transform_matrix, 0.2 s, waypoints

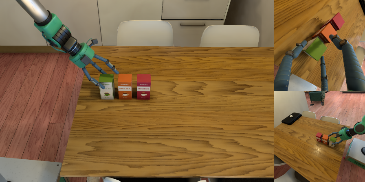R 560 416 872, 62 5 -78, 78 7 63, 95. Camera 775 -425 1640, -6 70 -71, 100 9 1
matrix: -0.090 0.776 0.624 0.560 0.996 0.073 0.052 0.416 -0.005 0.626 -0.780 0.872; gripper: 0.095

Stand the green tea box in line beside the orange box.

matrix: -0.105 0.772 0.626 0.549 0.994 0.084 0.064 0.416 -0.003 0.630 -0.777 0.944; gripper: 0.128
